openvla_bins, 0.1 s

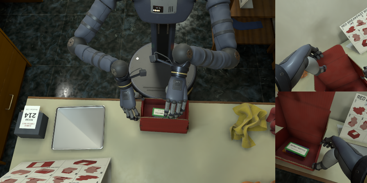R 13 77 1212, 46 41 79, -14 91 -40, 80, tips 19 -1 124, 24 95 126, 4 94 125, -13 95 121, -27 94 107. L 115 71 1008, -11 74 67, 11 -66 75, 32, tips 15 -23 124, 21 -71 125, 4 -70 124, -13 -71 122, -27 -73 109. Base. Camera 1218, -7 -42 -90

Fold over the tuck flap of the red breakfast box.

128 128 128 128 128 128 210 128 128 128 128 128 128 128 128 128 128 128 128 128 128 128 128 125 121 128 128 128 86 128 128 128 128 128 128 128 128 128 128 128 128 128 128 128 128 128 128
